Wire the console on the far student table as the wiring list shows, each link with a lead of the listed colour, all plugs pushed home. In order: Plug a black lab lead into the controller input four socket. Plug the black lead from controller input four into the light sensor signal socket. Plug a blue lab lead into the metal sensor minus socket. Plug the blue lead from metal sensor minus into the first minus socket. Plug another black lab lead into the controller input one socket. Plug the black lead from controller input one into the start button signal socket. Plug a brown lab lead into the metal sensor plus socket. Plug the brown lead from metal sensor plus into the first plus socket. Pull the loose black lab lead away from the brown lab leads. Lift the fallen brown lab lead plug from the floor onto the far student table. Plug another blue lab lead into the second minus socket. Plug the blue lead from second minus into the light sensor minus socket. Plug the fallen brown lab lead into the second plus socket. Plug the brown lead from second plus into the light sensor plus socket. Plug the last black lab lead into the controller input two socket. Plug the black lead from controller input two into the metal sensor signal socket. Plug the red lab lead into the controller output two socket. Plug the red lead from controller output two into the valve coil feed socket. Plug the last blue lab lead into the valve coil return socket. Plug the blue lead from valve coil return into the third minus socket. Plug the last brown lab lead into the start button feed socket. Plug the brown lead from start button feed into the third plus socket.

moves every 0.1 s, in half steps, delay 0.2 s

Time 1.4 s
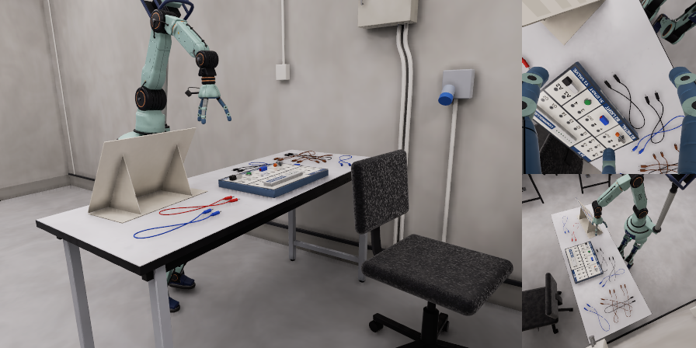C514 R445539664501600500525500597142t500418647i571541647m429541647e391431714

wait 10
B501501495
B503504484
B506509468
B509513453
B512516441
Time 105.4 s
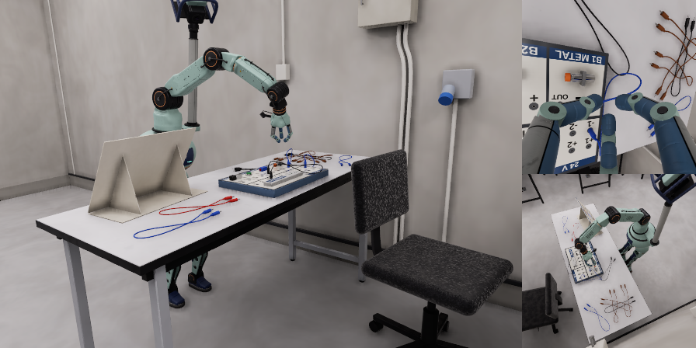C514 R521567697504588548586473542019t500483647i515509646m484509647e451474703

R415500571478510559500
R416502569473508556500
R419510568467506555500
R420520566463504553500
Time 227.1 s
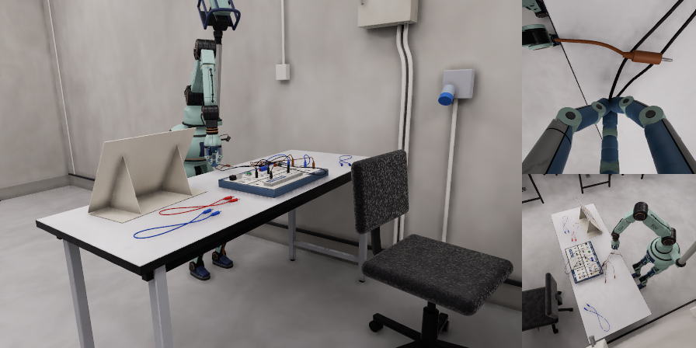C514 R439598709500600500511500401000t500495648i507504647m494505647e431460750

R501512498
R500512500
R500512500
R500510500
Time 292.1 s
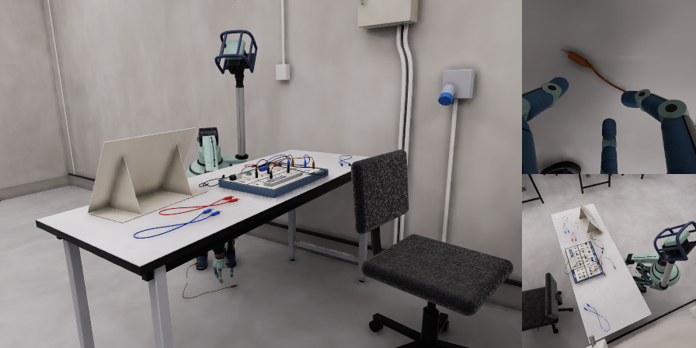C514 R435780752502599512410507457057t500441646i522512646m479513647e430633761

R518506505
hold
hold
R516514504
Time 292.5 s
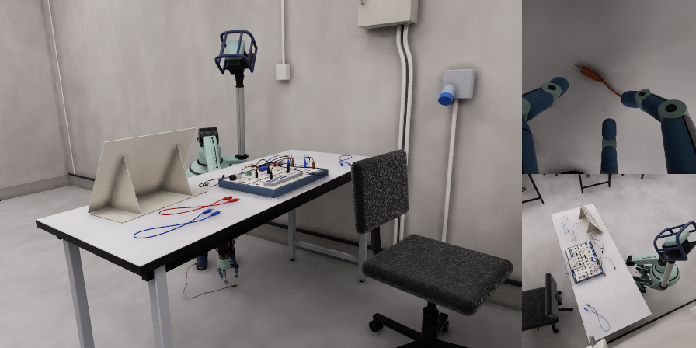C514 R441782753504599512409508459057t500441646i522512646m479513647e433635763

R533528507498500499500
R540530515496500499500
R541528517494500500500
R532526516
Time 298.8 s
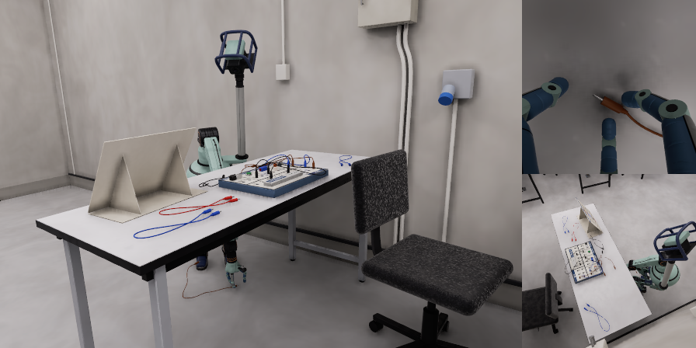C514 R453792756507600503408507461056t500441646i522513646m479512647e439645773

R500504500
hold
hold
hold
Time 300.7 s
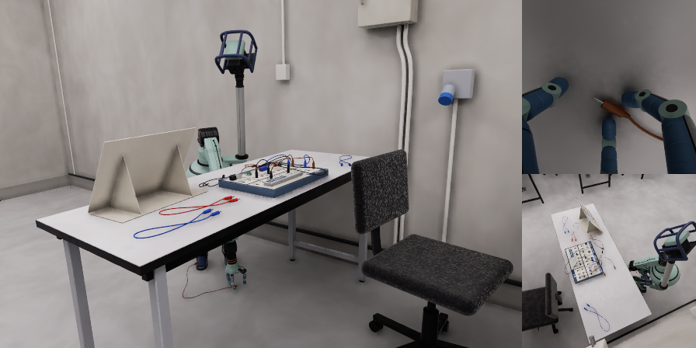C514 R453794757507600502408507461056t500441646i521512646m479512647e438648776

Ri484491488
Ri485492487
Ri484494487
Ri487494485
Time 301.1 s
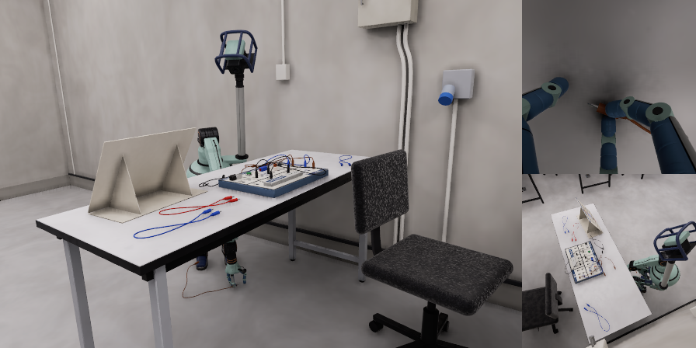C514 R453794757507600502408507461038t500441646i504500638m484508646e438648776

Ri493496493
Ri498498497m501500500
Ri501500501
Ri502501502
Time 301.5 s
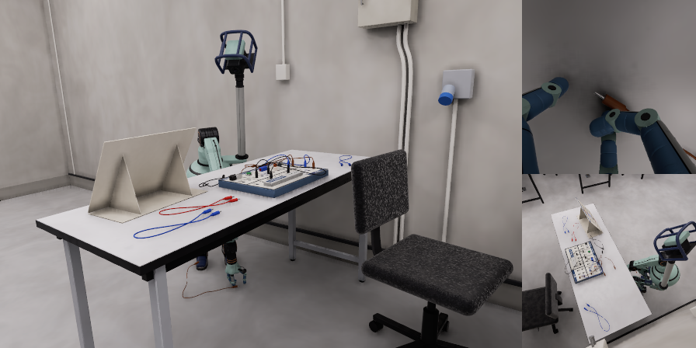C514 R453794757507600503408507461040t500441646i487493621m491504643e438648776

Rt500504499
Rt500505499
Rt500504499
Rt500503498
hold
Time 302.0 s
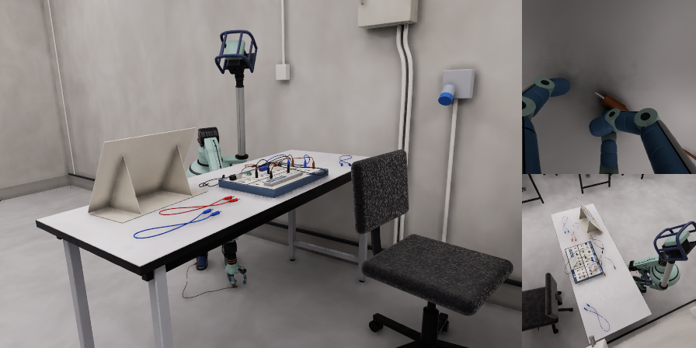C514 R453794757507600502408507461038t500442646i488493623m492504643e438648776

Rt500503498
Rt500504498
Rt500503499
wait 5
R500492500
R500484500
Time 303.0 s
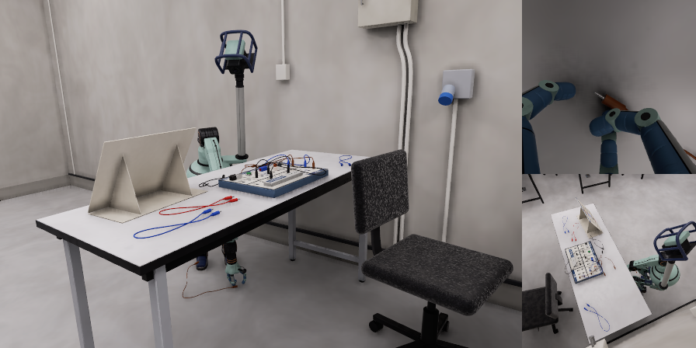C514 R453794757507600502408507461032t500450643i488493623m492504643e438648776

R499484498
R499486498
R498492501
hold
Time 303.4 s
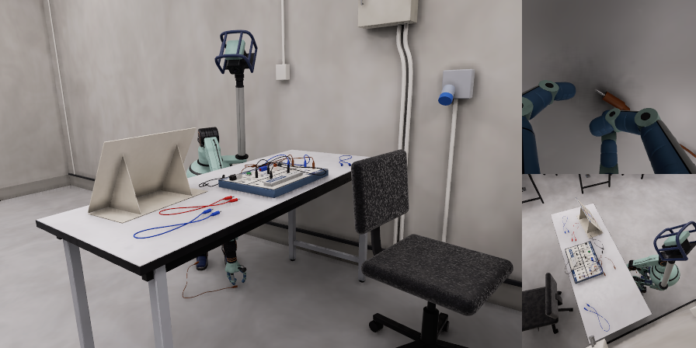C514 R453792757507600502408507461032t500450643i488493623m492504643e439645773

hold
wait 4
Rt500499501i508504510m488507504
Ri514508514
Ri514508513
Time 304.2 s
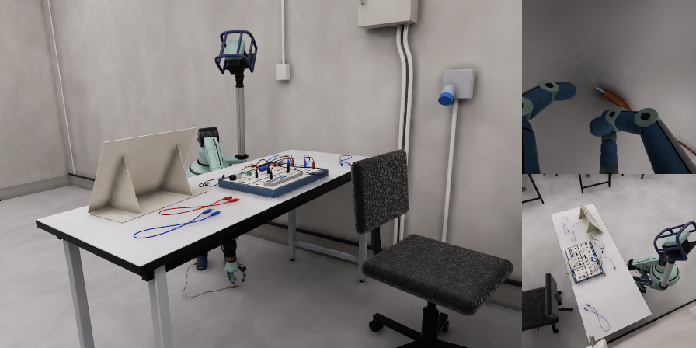C514 R453791757507600503408507461032t500450643i488493623m492504643e439644772

Ri516509512
Ri517510510
Ri517510509
Rt500497501
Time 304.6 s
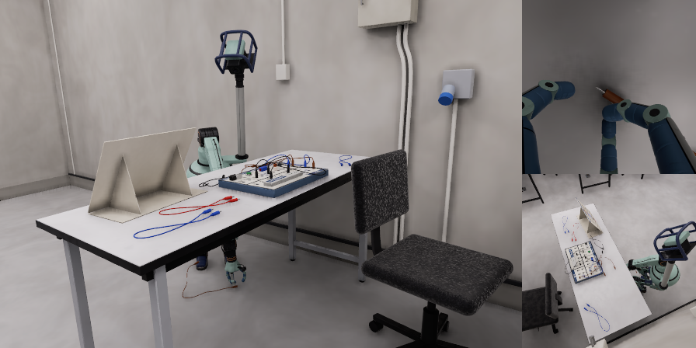C514 R453791757507600503408507461034t500449644i502501638m481511647e439644772

Rt500494502
Rt500492503i503502501
Rt500494502
hold
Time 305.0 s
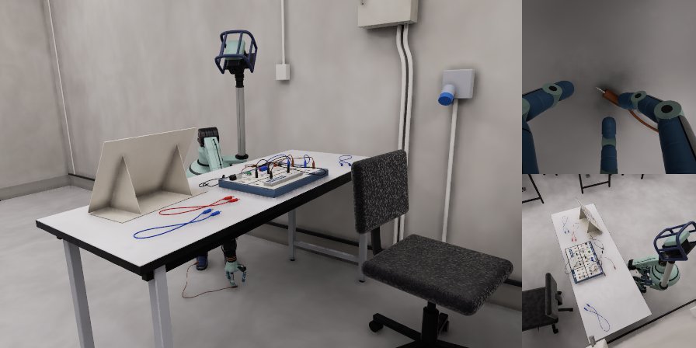C514 R453791757507600503408507461049t500446645i518510646m480511647e439644772

hold
hold
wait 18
R500492500t500511500i503502500m497502500
R500486500500492500500t500515500
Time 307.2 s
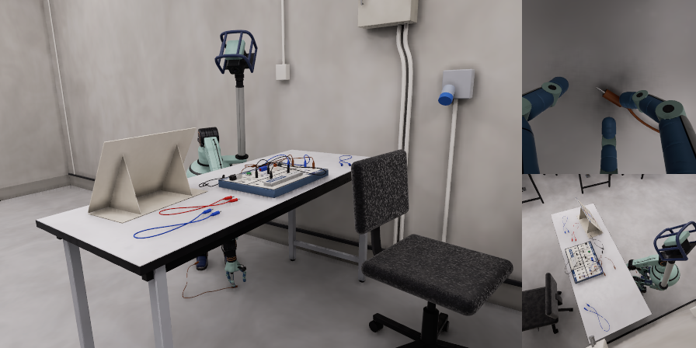C514 R453791757507600502408507461054t500440647i520511646m480511647e439644772

R501488498498458501500
R503494495496420501500t500512500
R501498496497402503500t500512500
R498498494497398503500t500512500
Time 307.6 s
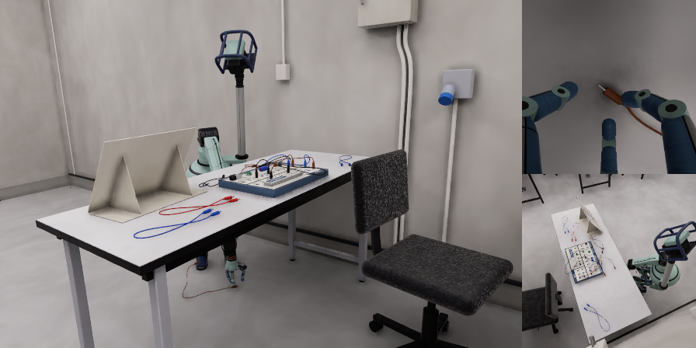C514 R453789757507600503411507456050t500452647i522513646m478513647e440641770

R500498494496400501500t500513500
R500500494496400501500t500504499i496497498m504497498
R500500494494400502500t500511496i484491493m516491493
R501502496494406502500t500504499i497498499m503498499
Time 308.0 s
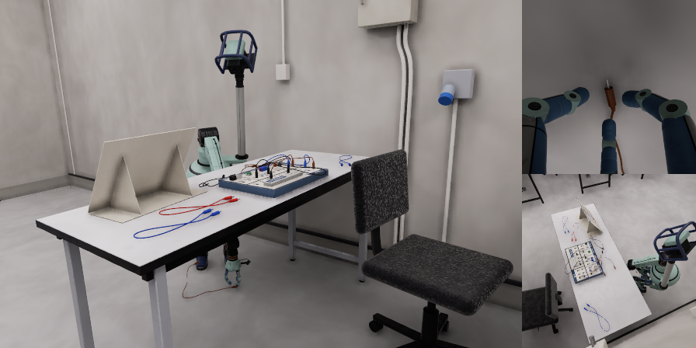C514 R453788755502600503471503404041t500467647i522513647m477513647e441641770

R501510496496442501500t500511497i492495496m508495496
R499518498500482500500t500499502i510506504m490506504
R500522500500498500500
R500522500
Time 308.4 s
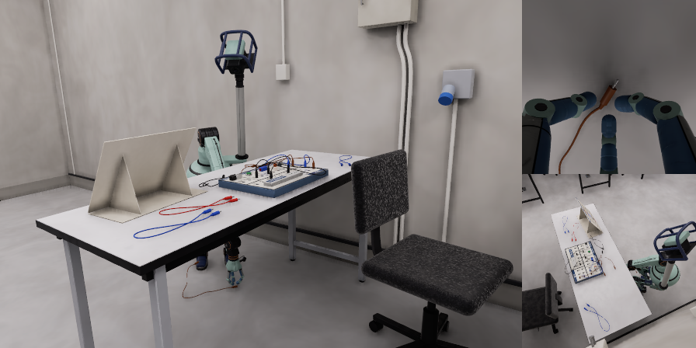C514 R453789754500600499534500406023t500476645i515508643m485508644e442642771

R500518500
R500512500
R500506500
hold
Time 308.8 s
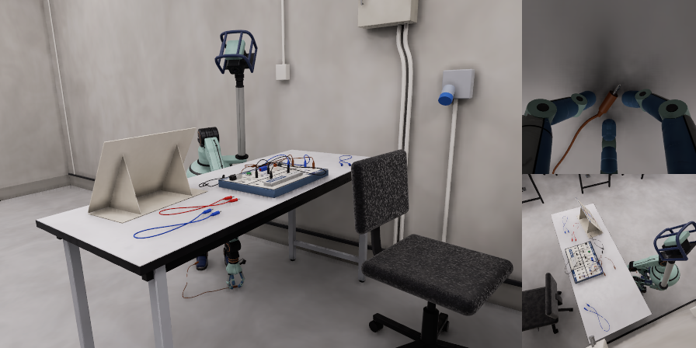C514 R452793754500600500535500406036t500474646i523513647m477513647e440648776

hold
hold
hold
hold
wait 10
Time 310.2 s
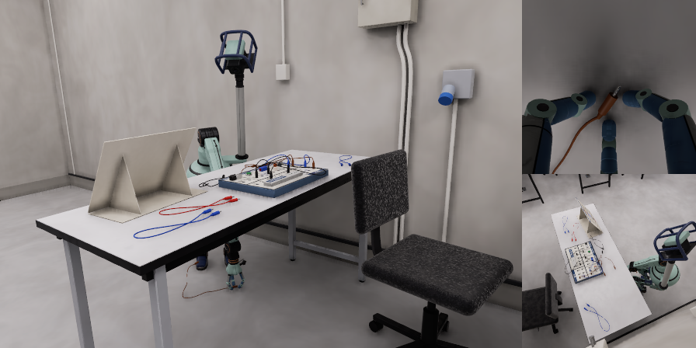C514 R453794754500600500534500406037t500474647i523513647m477513647e440649777

hold
hold
hold
R500502500
hold
R500504500
hold
Rm500501500
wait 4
Rt500499500
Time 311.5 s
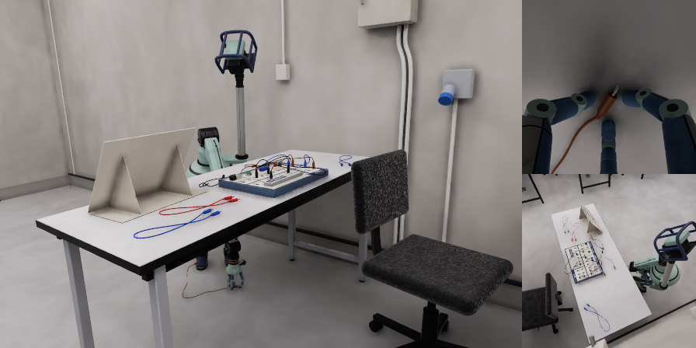C514 R453794754500600499534499406036t500474646i523513646m477513646e440649777

Rt500501500i499501500
R499502502t500505500i496499500m504499500
hold
Rt500505500i496498500m504498500
R501502502t500505500i496498500m504498500
Rt500505500i496498500m504498500
Rt500505500i496498500m504498500
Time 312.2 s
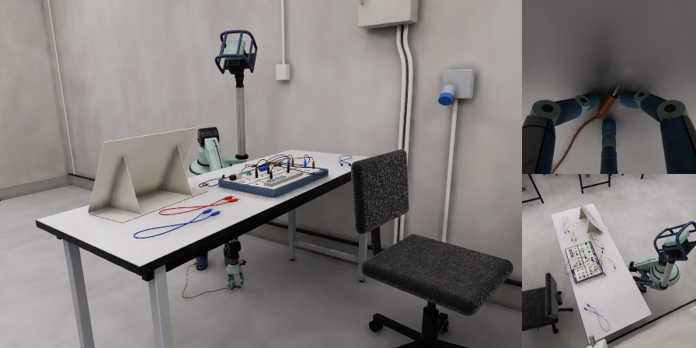C514 R452794754500600499534499406030t500479646i520512646m479512646e440649777

Rt500505500i496497500m505498500
Rt500505500i496497500m505497500
Rt500505500i496497500m505497500
Rt500501499i498499499m503499499
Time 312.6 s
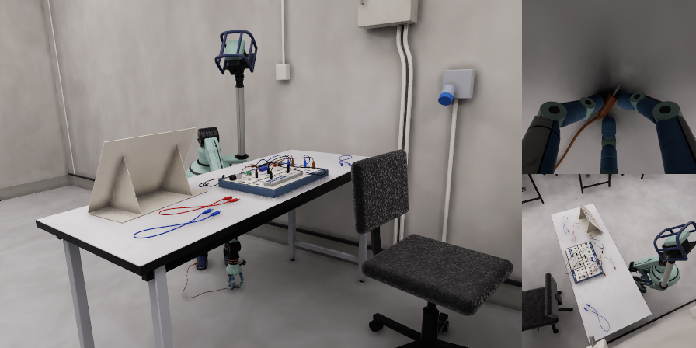C514 R452794754500600499534499406022t500484647i517510647m480511647e440649777

Rt500506496i491495495m511495495
R502502506t500512493i485491490m518491490
R501500504t500515492i483489489m518489489
Ri488490492m513490492
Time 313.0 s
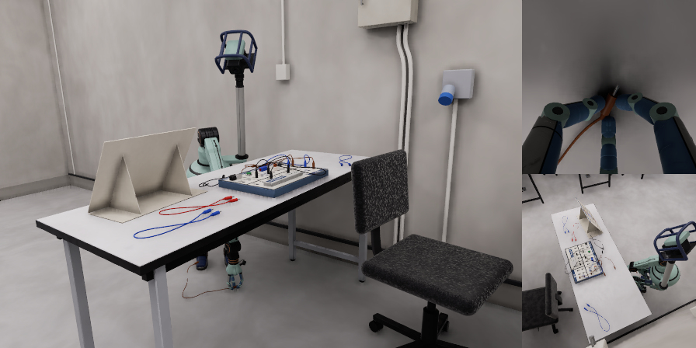C514 R452794754500600499534499406017t500486646i514509646m483510647e440649777

Rt500511495i498493498m505493497
R500502500i500493499
Ri500492499m504492497
R500504500m505491496
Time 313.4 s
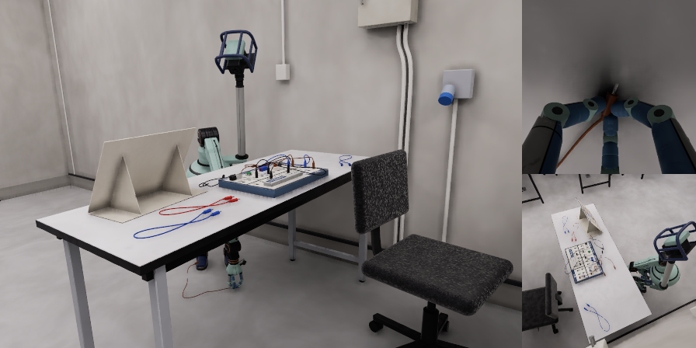C514 R453794754500600500534500406009t500487646i507508643m489509644e440649777

Rt500511494m504491496
R498502501i500491498m505490496
Rt500514493i498490497m507489495
Rt500516491i497488495m508488493
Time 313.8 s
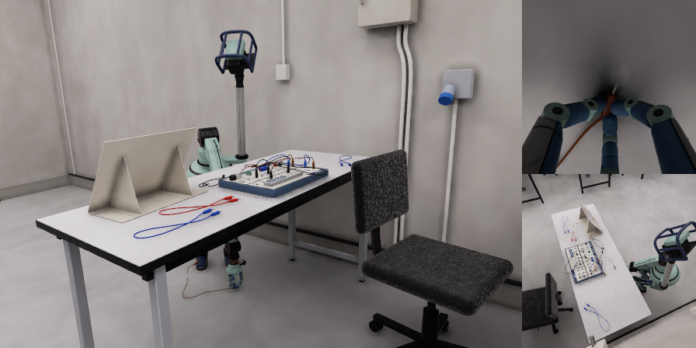C514 R453794754500600500534500406009t500487646i507507644m488509645e440649778

Rt500517491i496488495
hold
Rt500515491m507488494
hold
Ri497487495m506488494
hold
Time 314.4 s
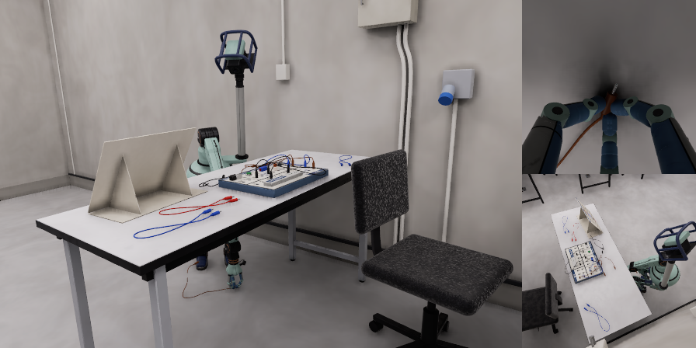C514 R453794754500600499534499406008t500487646i507507644m489507644e440649778

hold
Rt500516491i498487496m505489495
hold
hold
R499500502t500517491i499487496m504488496
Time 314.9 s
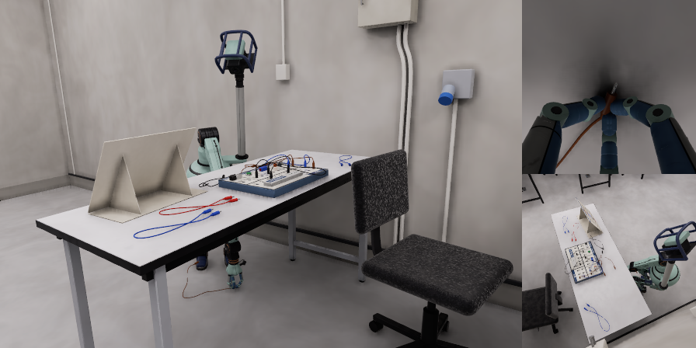C514 R453794754500600499534499406008t500487646i507506644m489507644e440649778

R499494502
R498488501t500515492i501490497m502490497
R498484499t500513494i503492499m500493498
R491478497t500513493
R481470491t500516492m501493498
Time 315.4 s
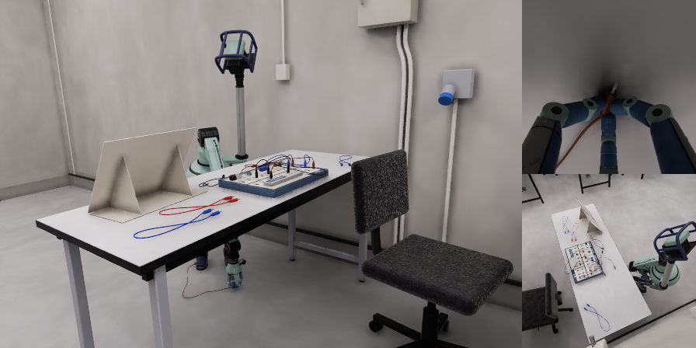C514 R452793754500600499534499406008t500486646i508506644m488506644e440647776

R481474493t500516491
hold
R498498501
hold
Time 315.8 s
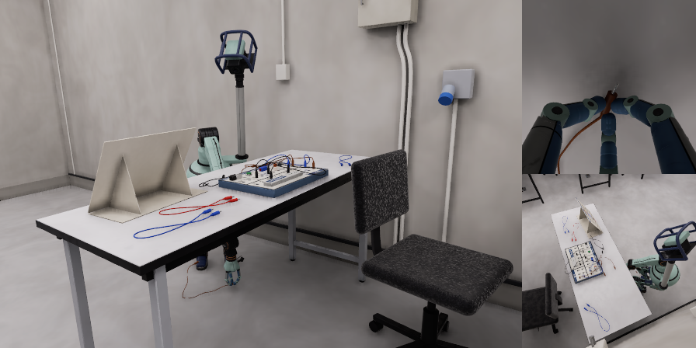C514 R450788753500600499534499406009t500487646i509506644m488507645e440640769

Ri500491497
R475496495502510501500
R440488489507524504500
R422478484510532505500
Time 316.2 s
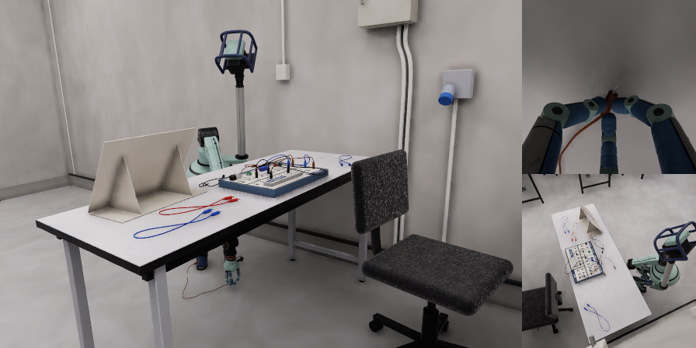C514 R449788753500600499534500406009t500488645i509507645m488507645e440640769

R420472482510534505500
R423468481507534504500
R425464479507534504500i499490497m503492497
R426456476506534505500
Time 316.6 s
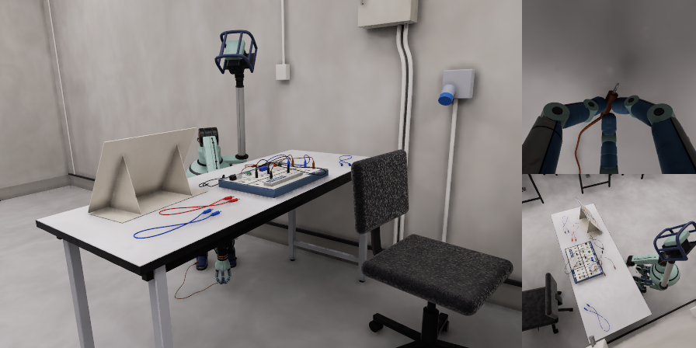C514 R436784751498600505517505402009t500488645i509507645m488507645e430636763

R428448476506532505500t500515491i498489496m503491496
R429442479506530505500t500516491i497489496m504490496
R432438483506526505500i496487495m506489495
R438436487506524505500t500516491i495487494m506488494
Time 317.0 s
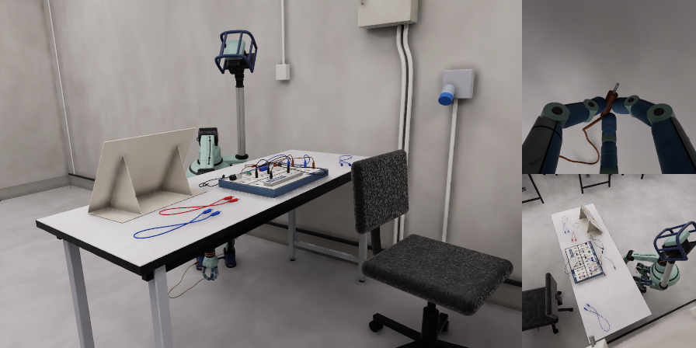C514 R418774746497599511488510401009t500488645i509507645m488507645e419627756

R439430493507524504500
R443426498507524504500i495486494
R448422501507526504500
R452420502506526505500
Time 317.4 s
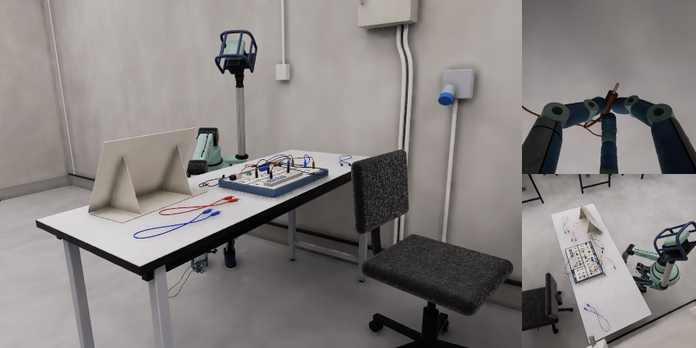C514 R403760743497599515469513406009t500488645i509507645m488507645e409613750

R455420503506524505500
R457418504506522505500
R461416503504522505500
R463414501504520505500
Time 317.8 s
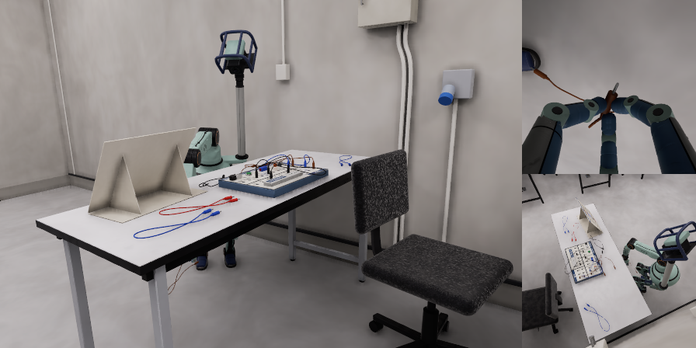C514 R392742744498598519451516414009t500488645i509506645m488507645e401596747

R465412502503520503500
R468414505501520504500
R471414507500522506500
R473412506500522506500
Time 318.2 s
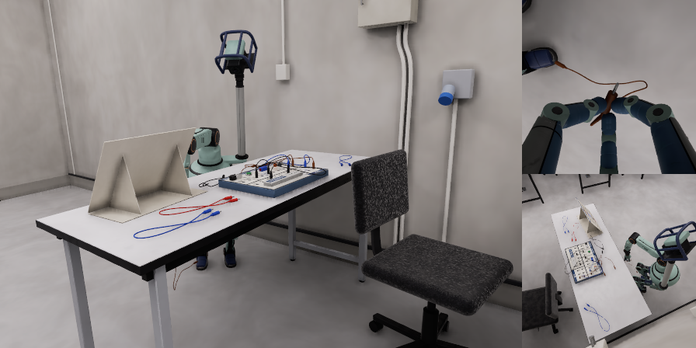C514 R384723745498598521438515423009t500488645i509506645m488507645e396577747

R475412506499520504500
R477412507499520504500i496486494m505488495
R479408506497520505500
R484408503495520506500
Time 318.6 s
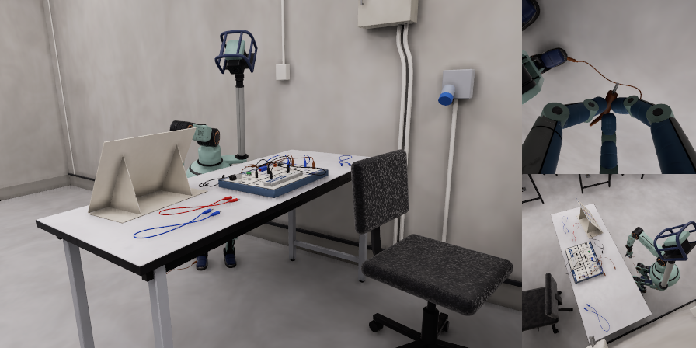C514 R378704746498598520426512434009t500488645i509506645m488507645e393559751

R485408500495520506500
R487408500495520506500
R492408500493520506500
R492408500492520507500
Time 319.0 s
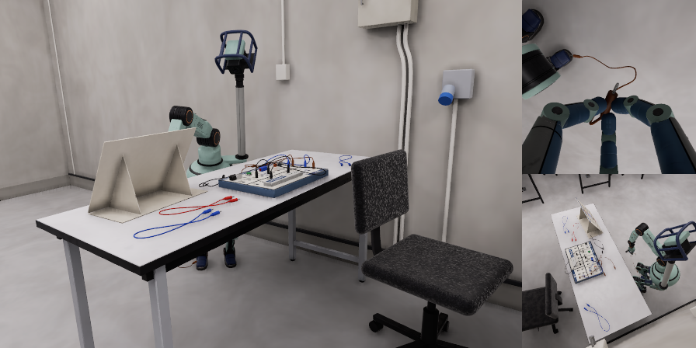C514 R374683747497599517416506446009t500488645i509506645m488507645e393539758

R494408500492520507500
R496412499492518507500
R498418499490516507500
R499430496489514505500
